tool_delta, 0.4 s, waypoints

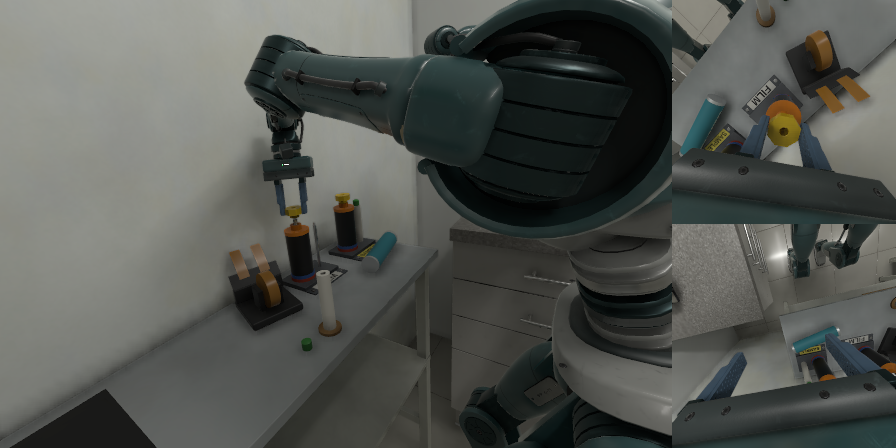R 257 68 814, 0 100 0, -61 0 -80, 110. L -122 191 726, -1 99 -14, -100 0 7, 40. Base. Camera 385, -3 31 95, 99 11 0

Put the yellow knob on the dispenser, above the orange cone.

R500500500 L498501512501500499492 B500500500
